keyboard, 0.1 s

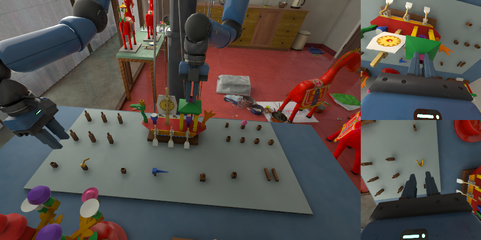R -341 384 299, 21 98 -1, -6 0 -100, 26. L 52 347 480, -2 98 -20, 100 0 -7, 13. Base. Camera 560, 3 69 72, 100 -4 0

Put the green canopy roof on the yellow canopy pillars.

L> f2 x4
